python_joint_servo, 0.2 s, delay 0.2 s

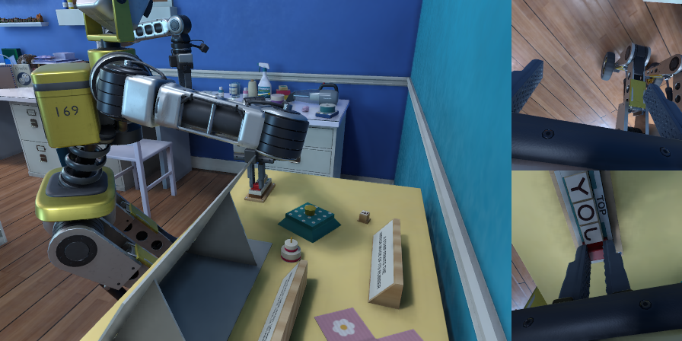R joints 75 36 -91 117 74 -86 33, 358 -100 44, 2 1 -100, 76 -65 1, 15. L joints 27 102 -6 134 113 -98 42, 264 338 240, 0 0 -100, 0 -100 0, 110. Torso joints 302. Base. Camera 33 -921 459, 34 86 -39, 93 -37 -1
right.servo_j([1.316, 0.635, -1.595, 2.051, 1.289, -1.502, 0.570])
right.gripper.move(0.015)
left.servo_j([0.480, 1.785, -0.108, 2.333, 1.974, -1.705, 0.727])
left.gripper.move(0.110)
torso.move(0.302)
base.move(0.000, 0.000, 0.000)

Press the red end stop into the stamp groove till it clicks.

right.servo_j([1.303, 0.625, -1.599, 2.023, 1.294, -1.499, 0.553])
right.gripper.move(0.000)
left.servo_j([0.473, 1.783, -0.102, 2.332, 1.973, -1.706, 0.727])
